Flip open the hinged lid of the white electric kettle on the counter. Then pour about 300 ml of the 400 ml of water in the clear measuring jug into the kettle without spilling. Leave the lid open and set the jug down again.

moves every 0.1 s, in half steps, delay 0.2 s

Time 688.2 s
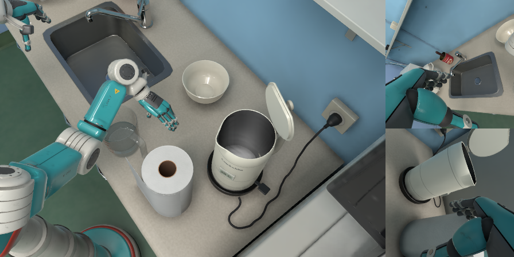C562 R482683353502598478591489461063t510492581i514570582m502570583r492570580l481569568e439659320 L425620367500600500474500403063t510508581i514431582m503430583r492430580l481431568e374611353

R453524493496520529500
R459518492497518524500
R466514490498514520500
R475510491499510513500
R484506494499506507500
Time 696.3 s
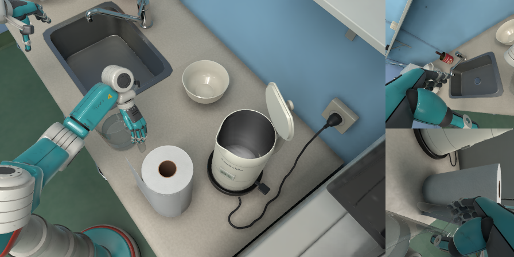C562 R463693349469593483577514437041t509511582i515562583m503562583r492554580l481555572e430659322 L425620367500600500474500403063t510508581i514431582m503430583r492430580l481431568e374611353

R498494499504498502500
R500492500504494502500
R501490503502490501500
R504490505502486501500
R509490509502480501500e520496501
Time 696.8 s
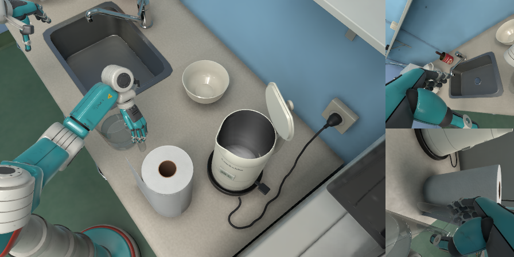C562 R463692350469594483578515439041t510511582i515562583m503562583r492554580l481555572e430659322 L425620367500600500474500403063t510508581i514431582m503430583r492430580l481431568e374611353

R510488512502474501500e526498498
R511486513502470501500e526498498
R512486515503468499500e525496500
R514486516503466499500e525494500
R514484516502466501500e524492501
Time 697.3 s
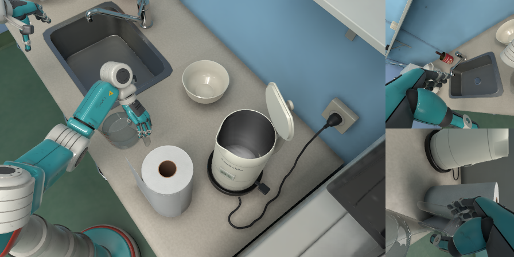C562 R466691353473594477588514455041t510511582i515562583m503562583r492554580l481555572e434659321 L425620367500600500474500403063t510508581i514431582m503430583r492430580l481431568e374611353

R514484516502466501500e521490502
R512484515504466502500
R512484515504466502500
R512484515502464501500
R512484515502464501500
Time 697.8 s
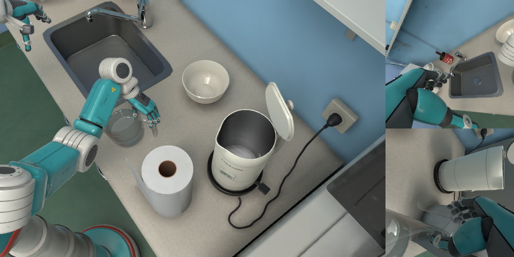C562 R471688358483594471598513487041t510511582i515562583m503562583r492554580l481555572e439659320 L425620367500600500474500403063t510508581i514431582m503430583r492430580l481431568e374611353

R512484515502466501500t500530488i498476497
R513484514502466501500
R513484514502466501500
R512486515502466501500
R512484515502466501500
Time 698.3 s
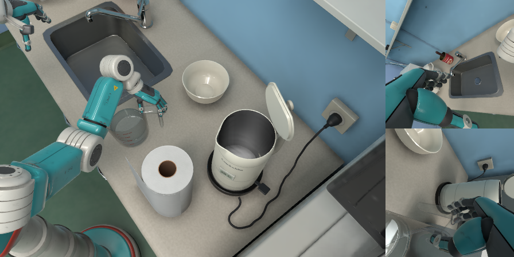C562 R475685362493595468598512516041t510511582i513562582m502562583r492554580l481555572e441659320 L425620367500600500474500403063t510508581i514431582m503430583r492430580l481431568e374611353

R512484515502466501500
R512484515502466501500
R513484514502466501500
R513484514500466500500
R513484514500466500500e528486499
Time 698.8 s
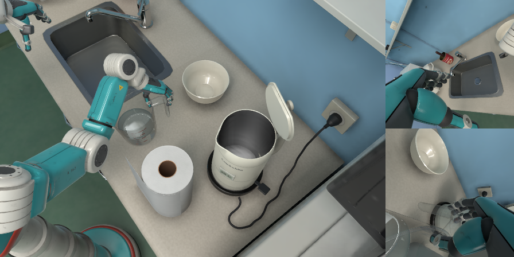C562 R479683367504595469589511545041t510511582i513562582m502562583r492554580l481555572e444658319 L425620367500600500474500403063t510508581i514431582m503430583r492430580l481431568e374611353

R510484515500466500500e533484497
R511484513500466500500e528484499
R511486513500466500500
R512486515500466500500
R512484515500466500500
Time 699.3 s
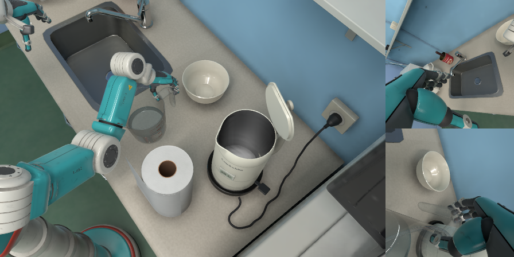C562 R484680372515595473571509570041t511511582i513562582m502562583r492554580l481555572e451657318 L425620367500600500474500403063t510508581i514431582m503430583r492430580l481431568e374611353

R511484513500464500500
R511484513500466500500
R511484513500466500500
R511484513500466500500
R511484513498466499500
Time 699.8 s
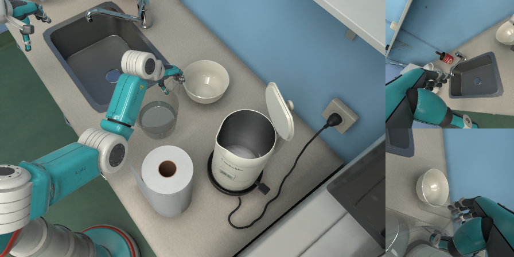C562 R488678377524595480546507589041t511511582i513562582m502561583r492554580l481555572e455654318 L425620367500600500474500403063t510508581i514431582m503430583r492430580l481431568e374611353

R511484513498466499500
R512482511500468500500
R513478509503470499500t498530488i500476498r501499499
R517472507507476499500
R518466505510480498500
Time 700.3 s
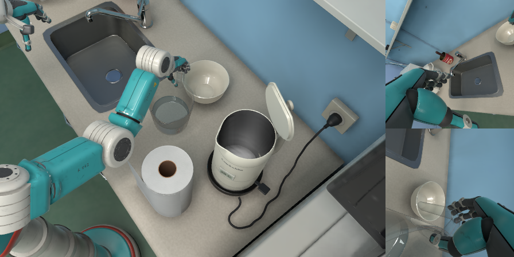C562 R493675381529595489517506598041t511511582i513562582m502561583r492554580l481555572e458649319 L425620367500600500474500403063t510508581i514431582m503430583r492430580l481431568e374611353

R519460503514486498500t498530488r501497500
R521454499516490499500
R522450496521496499500
R525448495522500500500r501499500
R527450492525500500500
